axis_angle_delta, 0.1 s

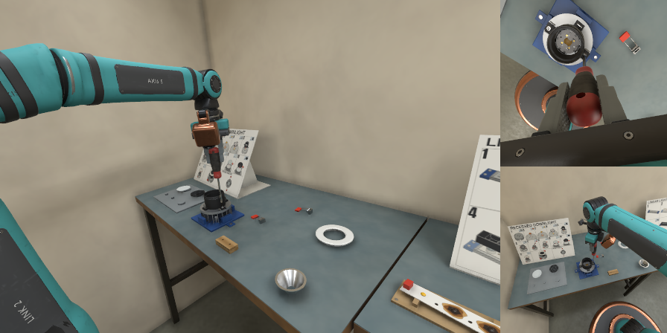R 475 198 225, 0 1 -100, 83 -55 0, 31. Camera 176 -485 399, 51 81 -28, 83 -55 -11

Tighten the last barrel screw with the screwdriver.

position: 0.0 0.0 0.4; rotation: -0.43 -0.55 0.71 0.6; gripper: 2.2
